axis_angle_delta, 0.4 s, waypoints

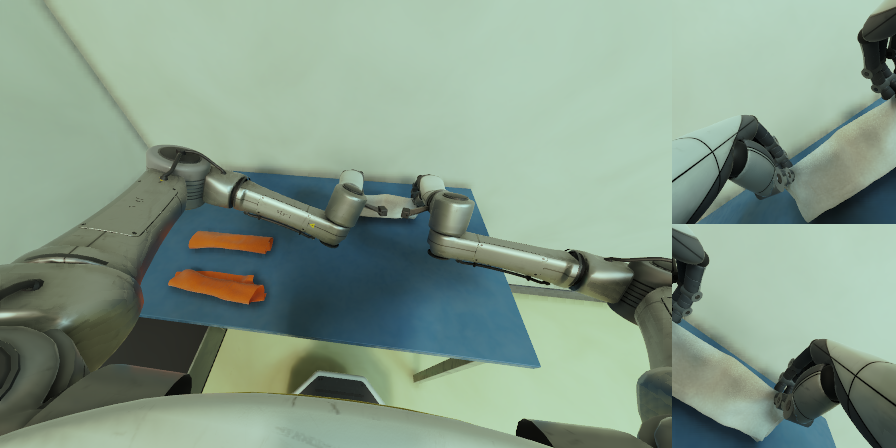R 666 -188 247, 42 -1 -91, 91 -1 42, 0, tips 18 47 131, 23 63 135, 7 62 134, -11 58 132. L 665 3 246, 41 -1 -91, -91 0 -41, 0, tips 18 -47 132, 21 -62 135, 6 -60 134, -11 -56 131. Base. Head 6 50. Camera 133 7 739, 64 7 -77, 11 -99 0

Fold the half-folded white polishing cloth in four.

right position: -3.1 0.0 -2.3; rotation: 0.24 -0.87 -0.42 0.1; thumb: 0.2 2.3 -1.2; index: -0.2 -1.9 -0.8; middle: -0.1 -0.8 -0.4; ring: 0.0 0.0 0.0
left position: -3.2 0.1 -2.1; rotation: 0.67 0.74 0.00 0.1; thumb: 0.3 -2.7 -1.5; index: 0.1 1.9 -0.8; middle: 0.0 0.7 -0.3
base: 0.0 0.0 0.0
head: 0.1 0.0
